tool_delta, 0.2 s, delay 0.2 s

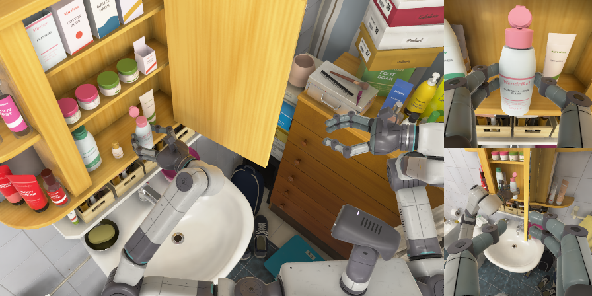R 286 744 574, -91 31 27, 29 0 96, 30, tips 0 -24 145, 12 23 147, -12 23 147. L -176 906 682, -73 9 67, 68 0 74, 40, tips 0 28 145, 12 -29 146, -12 -30 146. Camera 2213, 3 82 58, 100 -4 0

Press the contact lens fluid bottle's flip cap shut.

R500500499500500500501t500500500i500500500m500500500 L511526412478500502486t500476491i500519494m500520494
